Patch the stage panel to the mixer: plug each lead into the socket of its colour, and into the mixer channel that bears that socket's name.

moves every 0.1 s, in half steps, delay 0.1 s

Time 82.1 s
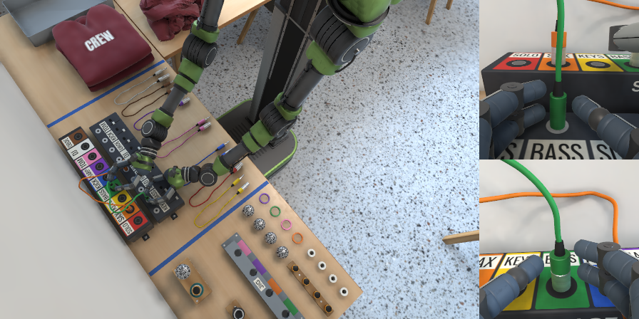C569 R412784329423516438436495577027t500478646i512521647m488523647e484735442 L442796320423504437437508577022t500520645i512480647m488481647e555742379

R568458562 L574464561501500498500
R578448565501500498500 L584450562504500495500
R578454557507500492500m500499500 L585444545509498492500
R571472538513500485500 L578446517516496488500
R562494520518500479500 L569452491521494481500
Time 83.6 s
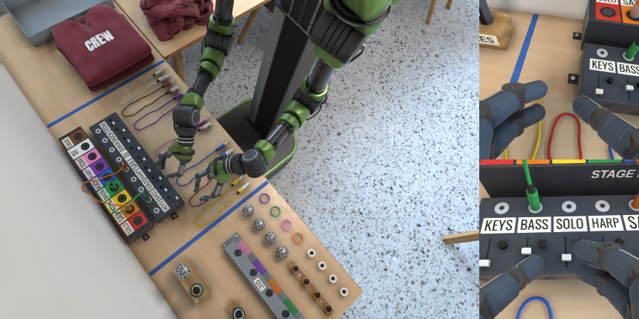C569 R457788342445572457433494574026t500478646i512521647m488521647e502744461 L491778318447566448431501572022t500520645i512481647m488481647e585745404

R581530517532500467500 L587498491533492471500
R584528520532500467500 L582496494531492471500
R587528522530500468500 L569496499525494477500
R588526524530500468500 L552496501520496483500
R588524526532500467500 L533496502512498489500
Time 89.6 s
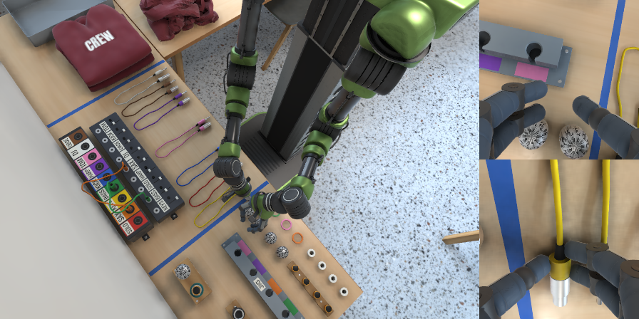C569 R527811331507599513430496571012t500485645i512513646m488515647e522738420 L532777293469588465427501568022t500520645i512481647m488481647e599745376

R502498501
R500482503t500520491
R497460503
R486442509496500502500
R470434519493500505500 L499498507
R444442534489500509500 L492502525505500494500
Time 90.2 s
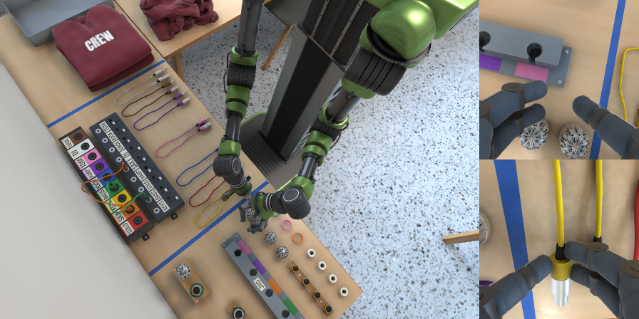C569 R527806331507599512430496571010t500486645i512512646m488515647e522739422 L532777293469588465427501568022t500520645i512481647m488481647e599745376

R424454545485500514500 L483508547512500489500
R409464553484500515500 L474520576520500483500
R402466555483500517500 L467528596524500478500
R402464555484500518500 L464538609528500477500
R403464554484500518500 L464546612529500475500
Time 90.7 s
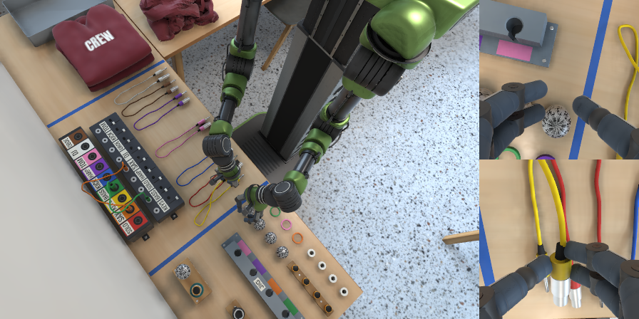C569 R511796340497600502430497572010t500486645i512512646m488515647e521743435 L528781304477594474427501568022t500520645i512481647m488481647e601745377

R411466550484500518500 L465554613529500475500
R418468545484500515500 L467558612528500477500
R433472537488500514500 L469560606527500478500
R450478530491500511500 L473560595526500480500
R471486518 L477552578520500483500
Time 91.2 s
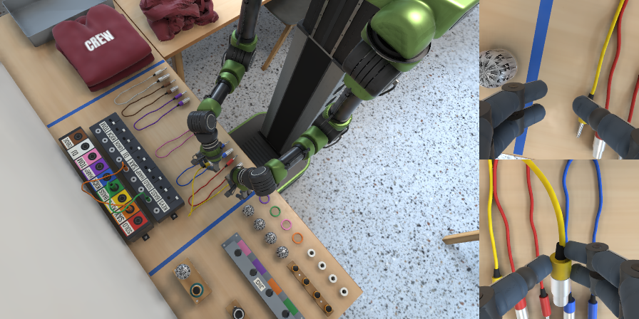C569 R492789351485598490431497572010t500486645i512512646m488515647e522745447 L522793329496600494427502568022t500520645i512481647m488481647e602745376

L484540558515500489500
L491522535510500495500
L497510516
R502498501
hold
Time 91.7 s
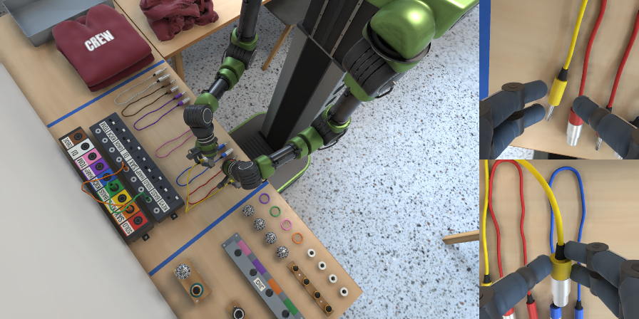C569 R488787353482598488431496572010t500486645i512512646m488515647e523745449 L519801341505600504427501568022t500520645i512481647m488481647e601745374

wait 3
L502500501
hold
hold
L502506501500508500500
L502510501500516500500
L500516503498522499500
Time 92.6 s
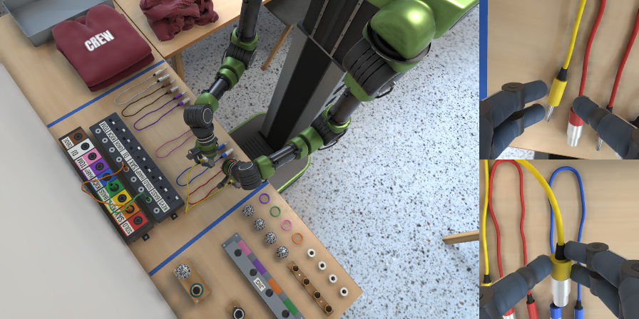C569 R488787353482598488431496572010t500486645i512512646m488515647e523745449 L519801341505600504428501570022t500520645i512481647m488481647e601745374

L500520503498524499500
L502524504500524500500
L503526503500522500500
L503526503
L502526501
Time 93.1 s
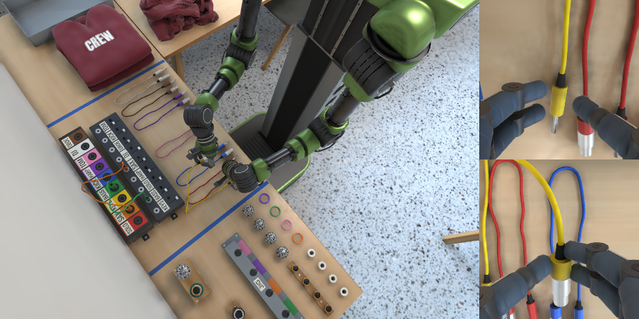C569 R488787353482598488431496572010t500486645i512512646m488515647e523745449 L519807341506600503441501581022t500520645i512481647m488481647e599745372

L502526501500502500500
L502524501t500496500i500505500m500505500
L502518501t500495500i500506500m500506500
Lt500495500i500506500m500506500
L502508501t500495500i500506500m500506500
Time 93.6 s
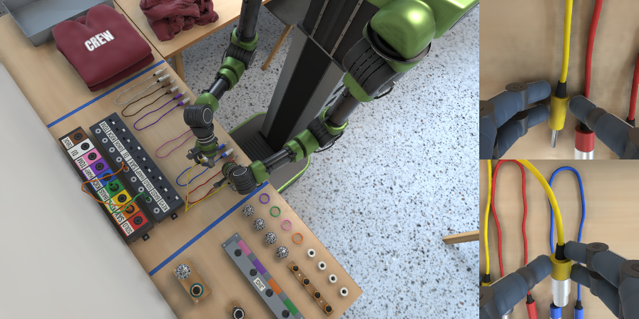C569 R488787353482598488431496572010t500486645i512512646m488515647e523745449 L519811341506600503443501582015t500517645i512485647m488485647e598745371

Lt500495500i500506500m500506500
Lt500501500i500506500m500501499
Lt500501500i500506500
Li500506500
Li500506500
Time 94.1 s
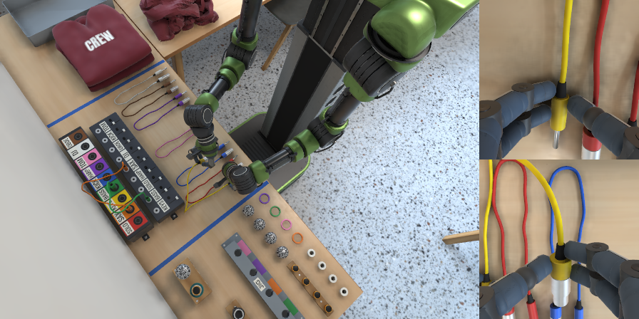C569 R488787353482598488431496572010t500486645i512512646m488515647e523745449 L519811341506600502443502582011t500516646i512489647m488487647e598745371

Lt500492497i500506498m500506498
Lt500484493i500511495m500512496
Lt500478489i500516492m500517493
Lt500480490
R499498502 L502502504
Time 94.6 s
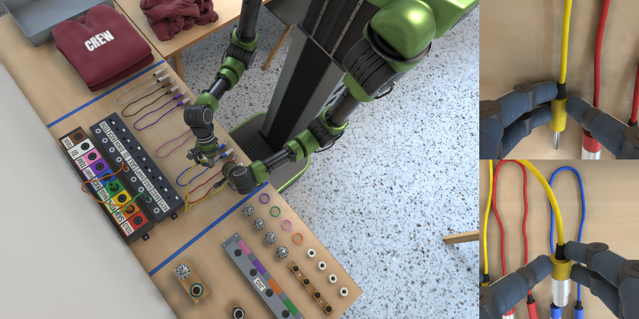C569 R488787353482598488431496572010t500486645i512512646m488515647e523745449 L519811341506600502443502582007t500513644i512490646m488488646e598745371

R488494495496500505500 L502484504
R475486486492500509500 L499462502500500500500
R460476476488500514500 L482442493495500506500
R448470468484500518500 L466434481488500514500
R439464463480500520500 L444444470480500523500
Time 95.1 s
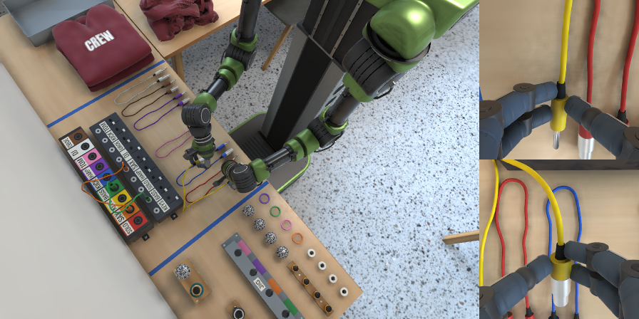C569 R483784350477596484431495572010t500486645i512512646m488515647e522745448 L517805340504600501443502582007t500513644i512490646m488488646e598746372

R433460461478500523500 L431456461475500532500
R429454460478500526500 L422462456473500535500
R428452458478500526500 L419462456471500536500
R429452460478500526500 L419456456470498535500
R431452461478500526500 L422454459470498535500
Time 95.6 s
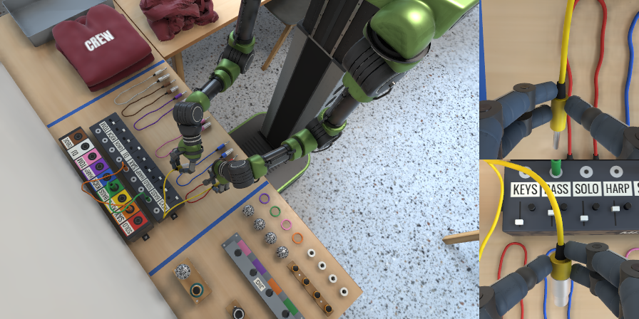C569 R467775341460587470432494573010t500486645i512512646m488515647e520745444 L501795331481597483442503581007t500513644i512490646m488488646e596745370

R431450461476500527500 L425450459470500535500
R432452462476498527500 L426450460470500535500t500482492m500517492
R432452462475498526500 L428448461471500536500
R434454464475500526500 L428448464471500536500
R437456466475500526500 L432450465471500536500
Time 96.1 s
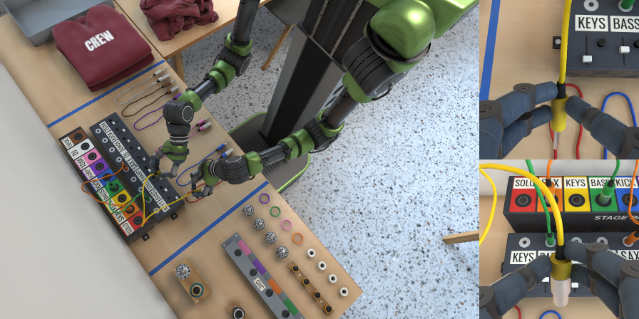C569 R451765333445571456433493573010t500486645i512512646m488515647e516744441 L483784322457583464441504580007t500513644i512490646m488488646e594745369

R438460468476500527500 L435450468470500535500
R440462469476500527500 L438452470470500535500
R443466471476500527500 L441452473469500536500
R444470473476500527500 L446454477469498536500
R447472475476498527500 L449454480471498536500
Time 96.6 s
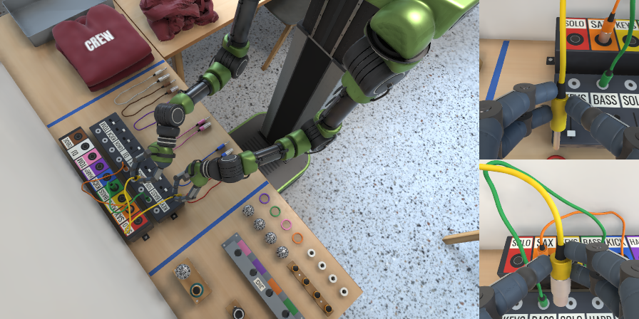C569 R436756325432550446434492575010t500486645i512512646m488515647e513743438 L468773315437559448439505579007t500513644i512490646m488488646e591745368

R452478476475498526500 L452456485471500536500
R453484478475500526500 L456456486471500536500
R455502479476500524500 L460458489470500535500
R458522482479500524500 L464464490470500535500
R466544487484500518500 L468484494472500532500
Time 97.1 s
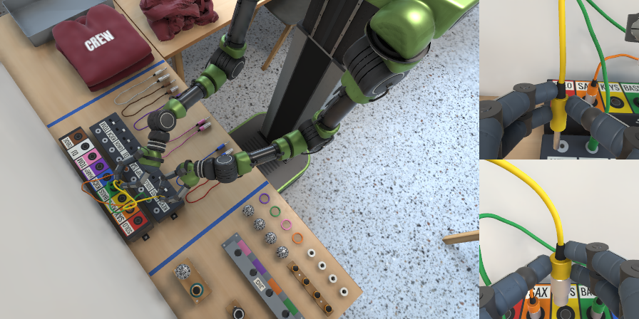C569 R425753320425525438435492576010t500486645i512512646m488515647e510742435 L457763312426528439438505578007t500513644i512490646m488488646e589745367

R474560491490500512500 L473510495475500529500
R482566493493500508500 L478544494480500523500
R488570495 L482570493487498515500
R494570495 L489586491492498509500
R495566496 L491590492
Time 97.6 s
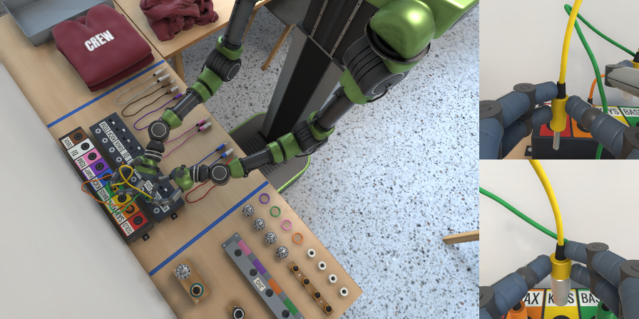C569 R420766318424515437436492576010t500486645i512512646m488515647e506740432 L451770310423505436437504577007t500513644i512490646m488488646e583744365

R498558496 L495580493
R497546497 L497564495
R498528499 L498540496
L500520500
hold
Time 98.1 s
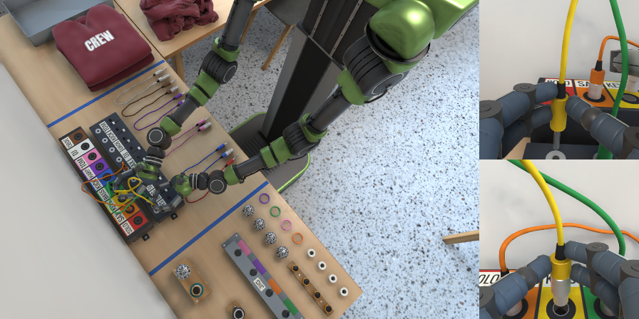C569 R419777317424515437436492576010t500486645i512512646m488515647e503738428 L449785309423503436436504577007t500513644i512490646m488488646e575743361

hold
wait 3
R503498500
hold
hold
hold
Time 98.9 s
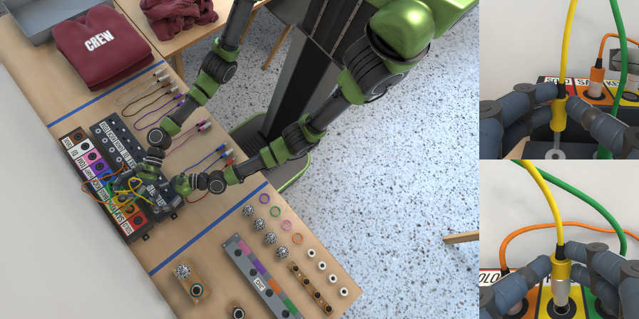C569 R419778317424515437436492576010t500486645i512512646m488515647e503738428 L449785309423503436436504577007t500513644i512490646m488488646e574742361

hold
R503504503 L503506500
R503510503 L503514500500502503500t500483493m500518492
R503514503 L503518500
R502512501 L503516500
R502510501 L502514501
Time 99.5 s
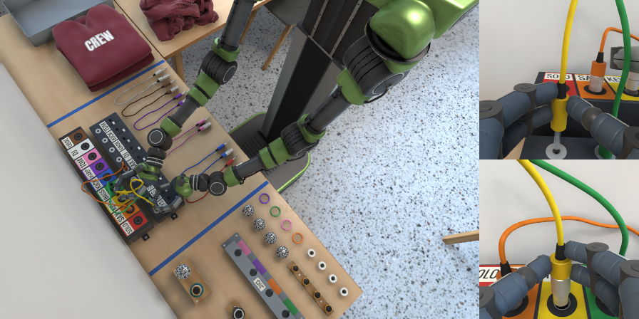C569 R419779317424515437436492576010t500486645i512512646m488515647e502738427 L450788309423503437437504577007t500514645i512491646m488489646e573742360

R500510503 L502514501
hold
hold
hold
hold
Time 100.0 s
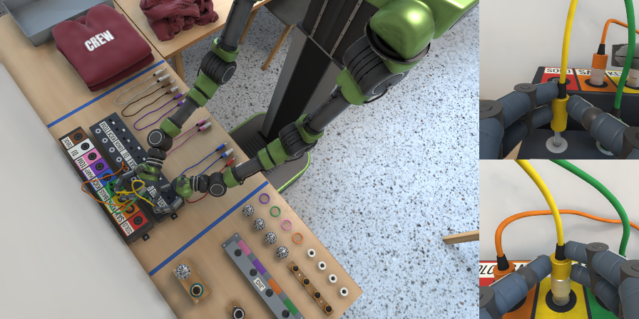C569 R419781317424515437436492576010t500486645i512512646m488515647e502737427 L450790309422503437437504578007t500514645i512491646m488489646e571741359

hold
R502506501 L502508501
R502514501 L502518501
R502518501 L502524501
R502520501 L502526501
R502516501
L502514501
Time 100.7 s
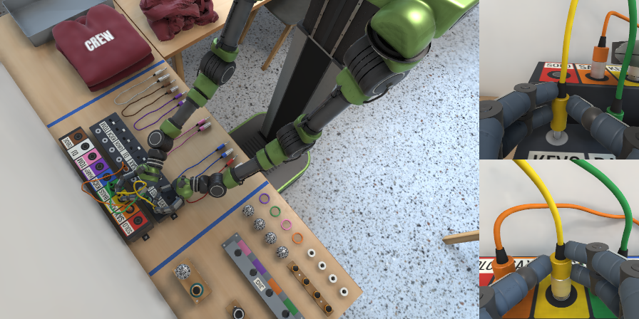C569 R419783317424515437436492576010t500486645i512512646m488515647e500736425 L450793309422502437437503578007t500514645i512491646m488489646e568740358

R503512503501502498500
hold
R502510501
L504510501
hold
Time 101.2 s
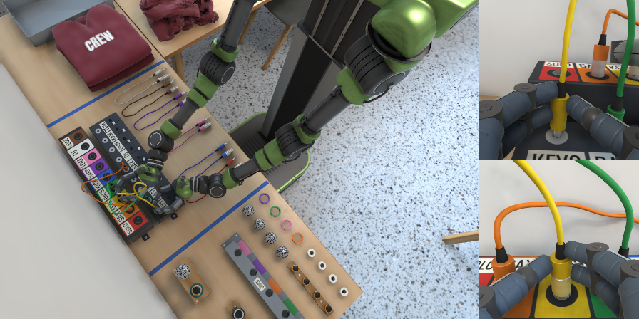C569 R419783317423514437436491576010t500487645i512512646m488515647e500736425 L449793309422502437437503578007t500514645i512491646m488489646e566740358

hold
hold
R503514503 L503518503
R503518503 L502526501503500497500
R503520503 L503532500504500495500
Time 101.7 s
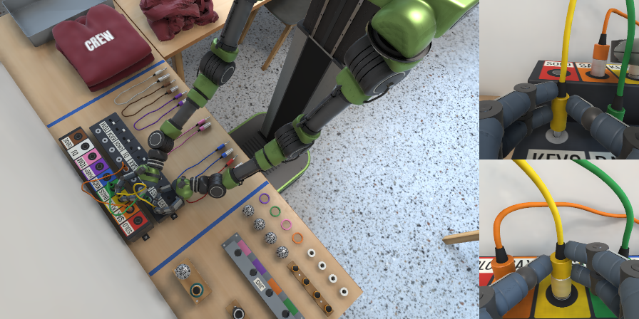C569 R419783317423514438436491576010t500487645i512512646m488515647e500736424 L449794309422501437437503578007t500513645i512491646m488489646e566740357

R502522504503500497500 L503534500505500494500
R502520504504500495500 L500526500
R502514501505500494500 Lt500481490m500516493
R502514501505500494500
hold
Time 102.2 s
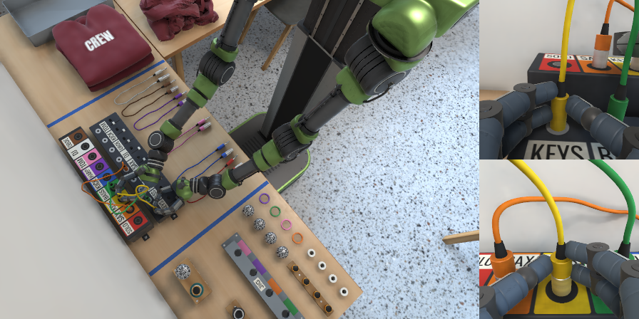C569 R419784317423516438436491576010t500487644i512512646m488515647e499736424 L449796309422503437437503578006t500513644i512490646m488488646e563738356

hold
hold
hold
R503508503500500500500 L504510501
R503502503499500502500i500485494m500482493 L504502501t500486494i500512495m500512495
R503500503t500513494i500490496m500487495 L504500501t500495498i500504498m500504498
